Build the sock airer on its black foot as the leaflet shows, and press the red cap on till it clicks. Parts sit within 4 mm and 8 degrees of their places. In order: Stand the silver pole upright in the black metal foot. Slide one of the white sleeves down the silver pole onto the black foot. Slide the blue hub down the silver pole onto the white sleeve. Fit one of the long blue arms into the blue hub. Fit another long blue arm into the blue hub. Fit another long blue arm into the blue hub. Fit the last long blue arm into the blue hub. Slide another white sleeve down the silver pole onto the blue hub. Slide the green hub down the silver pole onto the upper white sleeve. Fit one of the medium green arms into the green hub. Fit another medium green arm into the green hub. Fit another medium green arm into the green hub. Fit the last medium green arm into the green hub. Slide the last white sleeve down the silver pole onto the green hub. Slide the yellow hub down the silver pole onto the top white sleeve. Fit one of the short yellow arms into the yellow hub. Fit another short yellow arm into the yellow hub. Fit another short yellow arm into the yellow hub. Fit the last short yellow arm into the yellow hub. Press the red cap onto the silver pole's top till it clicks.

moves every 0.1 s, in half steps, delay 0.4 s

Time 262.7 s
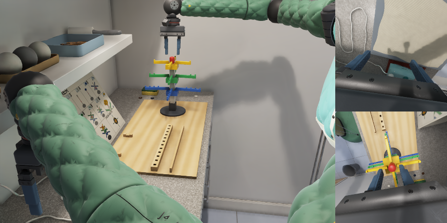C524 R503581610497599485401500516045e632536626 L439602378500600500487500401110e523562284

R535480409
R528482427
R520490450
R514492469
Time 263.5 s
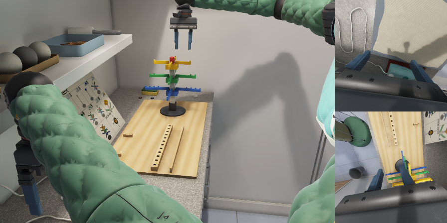C524 R515571580497599486401499516045e637533626 L439602378500600500487500401110e523561284

hold
hold
hold
hold
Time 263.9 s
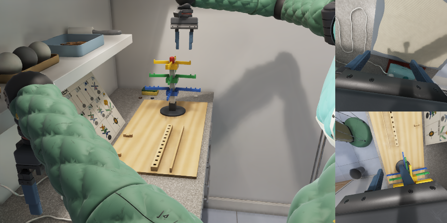C524 R516570579497599485401500516045e637533626 L439602379500600500487500401110e523561284

hold
hold
hold
hold
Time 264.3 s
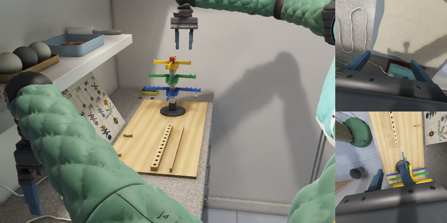C524 R515570578497599485401500516045e637533626 L439602378500600500487500401110e523561284

done
